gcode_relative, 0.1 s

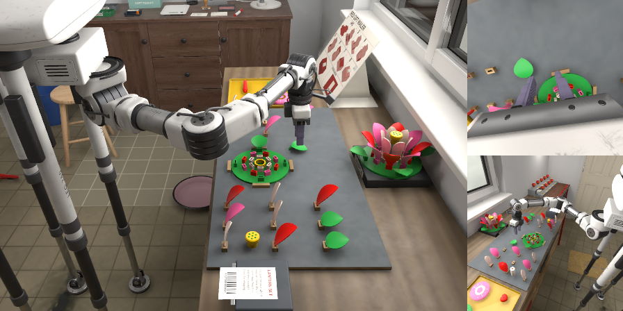R 777 60 97, 5 0 -100, 0 -100 0, 39. Base. Camera 628 -945 733, -4 82 -57, 100 3 -3

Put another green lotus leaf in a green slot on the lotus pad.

G91 G1 X4.1 Y7.5 Z5.1 A0.1 B4.8 C-0.4 S64.6
